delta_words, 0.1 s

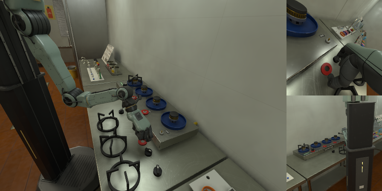R 17 549 520, 0 100 1, 69 1 -73, 38, tips 20 16 138, 20 96 140, 8 52 89, -13 48 80. Base. Camera 603, 2 48 88, 100 -4 0

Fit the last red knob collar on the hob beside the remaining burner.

R right 2 down 14 away 3 tipaway 0 close 1t500500500i500499500m500500500r500500500 B500500500
